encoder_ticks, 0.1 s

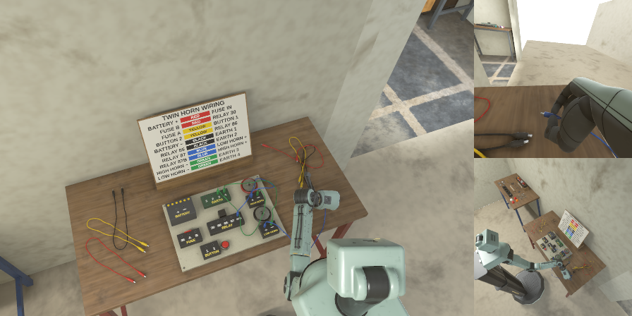R joints 28 15 88 -38 -77 98, 560 -390 41, 41 -21 -89, -45 -89 0, 0, tips 23 43 128, 25 67 130, 8 53 80, -13 50 71. Torso joints 690. Base. Camera -64 308 1574, 52 -21 -83, -34 -94 3
2365,2213,3046,1621,1172,3166,0,23,43,128,25,67,130,8,53,80,-13,50,71,690,0,0,2048

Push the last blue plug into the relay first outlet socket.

2354,2226,3069,1644,1147,3082,0,23,47,126,26,64,129,8,53,78,-13,51,69,690,0,0,2048
